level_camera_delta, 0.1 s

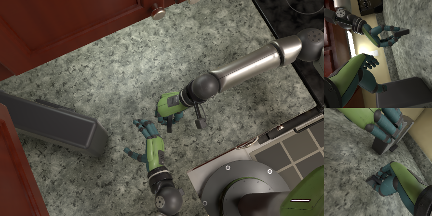R 21 1127 247, 3 98 -20, -100 2 -3, 10, tips 16 33 124, 21 59 125, 3 57 126, -13 56 121, -28 54 110. L -85 1028 174, -78 43 45, -43 15 -89, 70, tips 15 -5 125, 21 -89 125, 4 -89 125, -12 -90 122, -28 -92 108. Camera 2127, 0 97 25, 100 0 0

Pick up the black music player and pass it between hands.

R499489518483496499490t500522492i499488495m501493497r500499500l500500500 L515513499503510505499t500500500i500500501m500501500r500500500l500500500
